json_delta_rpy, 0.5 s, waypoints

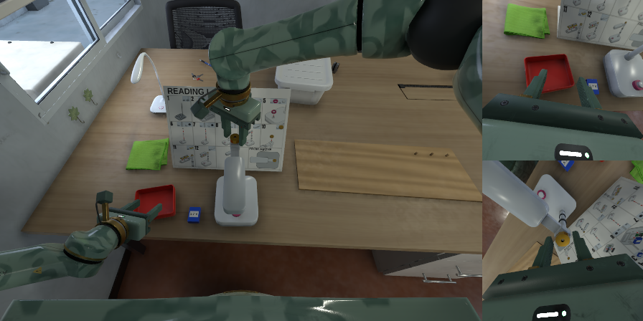R 485 14 282, 1 0 -100, 60 80 1, 38. L 371 270 111, 75 -15 -64, -19 -98 1, 59. Base. Head 0 54. Camera 119 0 679, 59 0 -81, 0 -100 0

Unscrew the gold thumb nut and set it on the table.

{"right": {"position": {"x": -0.6, "y": 0.2, "z": -0.5}, "rotation": {"roll": 0.0, "pitch": 0.0, "yaw": 0.5}, "grip": 0.00}, "left": {"position": {"x": 0.0, "y": 0.1, "z": -0.1}}, "head": {"pan": 0.1, "tilt": -0.1}}
